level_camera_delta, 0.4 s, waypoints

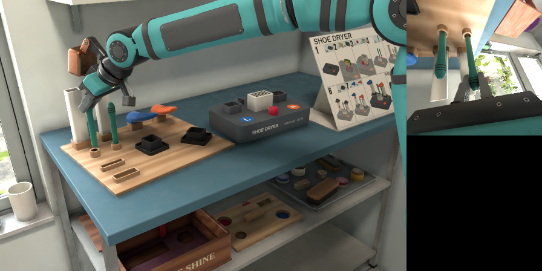R -309 315 898, -63 71 31, -44 0 -90, 20. Camera 471, -1 41 91, 100 3 0

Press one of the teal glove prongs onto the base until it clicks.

R594458515498513497480
